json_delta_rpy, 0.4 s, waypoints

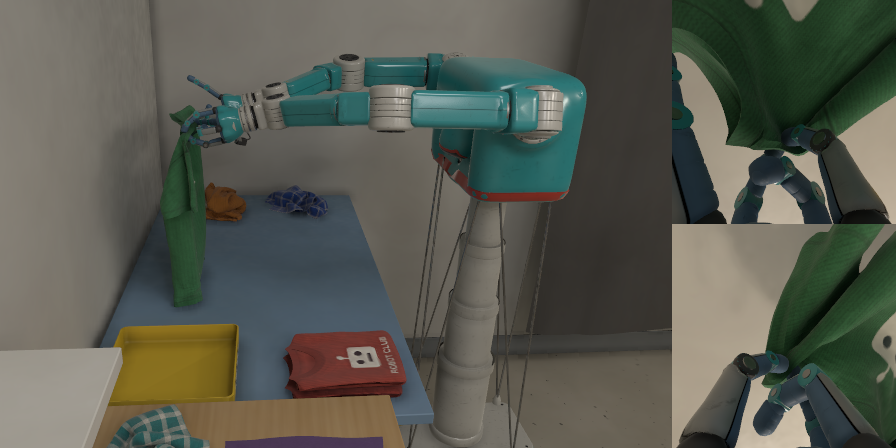R 778 -118 436, 97 -2 -24, 2 100 0, 0, tips 0 -4 120, -17 0 79, 0 10 124, -98 0 106. L 782 87 444, 97 -2 -25, -25 1 -97, 0, tips 0 6 122, 99 0 106, 0 -8 122, 17 0 79. Base. Camera 635 1449 786, -14 -91 -38, -99 13 4

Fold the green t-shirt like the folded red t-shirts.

{"right": {"position": {"x": -39.1, "y": 0.8, "z": -28.6}, "rotation": {"roll": -0.1, "pitch": 2.7, "yaw": 0.0}, "thumb": {"thumb_x": 0.0, "thumb_y": 5.4, "thumb_z": -3.4}, "index": {"index_x": -0.1, "index_y": 0.0, "index_z": 0.6}, "middle": {"middle_x": 0.0, "middle_y": -7.4, "middle_z": -3.6}, "ring": {"ring_x": 0.3, "ring_y": 0.0, "ring_z": -0.1}}, "left": {"position": {"x": -43.0, "y": 1.0, "z": -29.7}, "rotation": {"roll": 0.0, "pitch": 2.9, "yaw": 0.0}, "thumb": {"thumb_x": 0.0, "thumb_y": -4.7, "thumb_z": -2.1}, "index": {"index_x": -0.6, "index_y": 0.0, "index_z": -0.2}, "middle": {"middle_x": 0.0, "middle_y": 8.5, "middle_z": -4.9}, "ring": {"ring_x": 0.1, "ring_y": 0.0, "ring_z": 0.6}}, "base": {"forward": -0.1, "left": 0.0, "turn_left": 0.0}}
